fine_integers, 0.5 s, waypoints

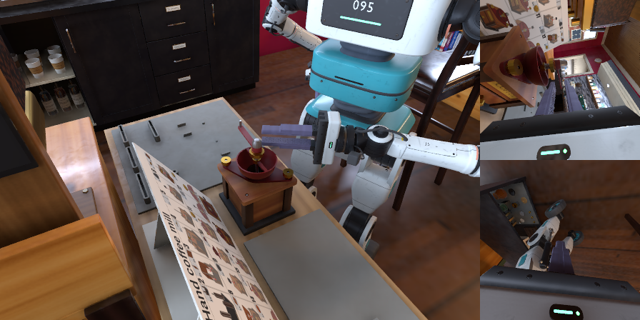R -256 -246 659, 42 29 -86, -74 66 -14, 0. L 413 -76 980, 52 -86 -1, 0 -1 100, 24. Base. Camera 932 274 1455, -57 -48 -66, -63 78 -3
-25643,-24634,65890,-11178,23617,1130,0,41313,-7638,98021,15377,4247,4251,2379,0,0,0

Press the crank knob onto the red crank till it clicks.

-25664,-24647,65890,-11178,23617,1135,47,41718,-7503,97976,15382,4239,4265,2379,-218,-1,0
